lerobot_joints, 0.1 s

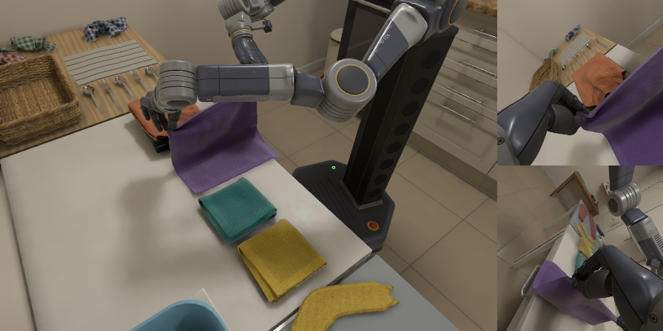R joints 32 56 -75 97 87 -62 -60, 428 54 929, 22 31 -92, -30 92 23, 0, tips 15 39 125, 21 53 126, 5 52 127, -13 48 122, -28 49 110. L joints 23 74 -64 39 101 -72 -70, 659 126 924, 7 -13 -99, -27 95 -15, 0, tips 13 -41 123, 22 -49 125, 4 -47 125, -12 -47 122, -27 -83 110. Torso joints 559. Base. Camera 651 783 1415, -20 -67 -71, -96 28 0
{"right_j1.pos": 31.9, "right_j2.pos": 55.9, "right_j3.pos": -75.5, "right_j4.pos": 96.8, "right_j5.pos": 87.4, "right_j6.pos": -61.7, "right_j7.pos": -60.2, "right_grip.pos": 0, "right_thumb_x.pos": 15.5, "right_thumb_y.pos": 38.5, "right_thumb_z.pos": 125.2, "right_index_x.pos": 21.2, "right_index_y.pos": 52.9, "right_index_z.pos": 126.4, "right_middle_x.pos": 4.7, "right_middle_y.pos": 52.2, "right_middle_z.pos": 126.8, "right_ring_x.pos": -12.6, "right_ring_y.pos": 48.2, "right_ring_z.pos": 122.1, "right_little_x.pos": -27.9, "right_little_y.pos": 49.0, "right_little_z.pos": 109.6, "left_j1.pos": 23.2, "left_j2.pos": 74.2, "left_j3.pos": -64.0, "left_j4.pos": 38.6, "left_j5.pos": 101.1, "left_j6.pos": -72.3, "left_j7.pos": -69.6, "left_grip.pos": 0, "left_thumb_x.pos": 13.4, "left_thumb_y.pos": -41.3, "left_thumb_z.pos": 123.3, "left_index_x.pos": 21.8, "left_index_y.pos": -49.4, "left_index_z.pos": 125.3, "left_middle_x.pos": 3.6, "left_middle_y.pos": -47.4, "left_middle_z.pos": 125.5, "left_ring_x.pos": -12.5, "left_ring_y.pos": -46.7, "left_ring_z.pos": 121.8, "left_little_x.pos": -27.5, "left_little_y.pos": -83.4, "left_little_z.pos": 109.7, "t1.pos": 559.1, "forward.pos": 0.0, "left.pos": 0.0, "turn_left.pos": 0.0}

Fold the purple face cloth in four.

{"right_j1.pos": 34.7, "right_j2.pos": 53.9, "right_j3.pos": -76.2, "right_j4.pos": 96.1, "right_j5.pos": 88.0, "right_j6.pos": -62.4, "right_j7.pos": -64.2, "right_grip.pos": 0, "right_thumb_x.pos": 21.9, "right_thumb_y.pos": 85.5, "right_thumb_z.pos": 95.9, "right_index_x.pos": 18.3, "right_index_y.pos": 23.6, "right_index_z.pos": 111.3, "right_middle_x.pos": 4.7, "right_middle_y.pos": 35.9, "right_middle_z.pos": 117.3, "right_ring_x.pos": -12.3, "right_ring_y.pos": 47.4, "right_ring_z.pos": 121.6, "right_little_x.pos": -27.8, "right_little_y.pos": 49.8, "right_little_z.pos": 109.6, "left_j1.pos": 20.8, "left_j2.pos": 73.7, "left_j3.pos": -63.9, "left_j4.pos": 36.2, "left_j5.pos": 100.5, "left_j6.pos": -70.9, "left_j7.pos": -70.4, "left_grip.pos": 0, "left_thumb_x.pos": 21.7, "left_thumb_y.pos": -81.1, "left_thumb_z.pos": 98.2, "left_index_x.pos": 17.9, "left_index_y.pos": -23.4, "left_index_z.pos": 110.5, "left_middle_x.pos": 5.3, "left_middle_y.pos": -34.6, "left_middle_z.pos": 118.3, "left_ring_x.pos": -12.5, "left_ring_y.pos": -46.4, "left_ring_z.pos": 121.7, "left_little_x.pos": -27.5, "left_little_y.pos": -84.0, "left_little_z.pos": 109.7, "t1.pos": 559.1, "forward.pos": 0.3, "left.pos": 0.0, "turn_left.pos": 0.0}
